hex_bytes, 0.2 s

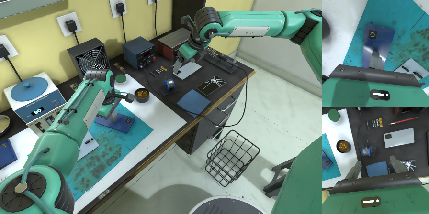R 90 467 607, -24 94 26, 75 0 67, 90. L -199 597 432, 0 100 1, -37 1 -93, 0. Base. Camera 621, -1 77 63, 100 2 0

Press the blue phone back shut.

8008008008008008002F9805802833800800800FFF800800800
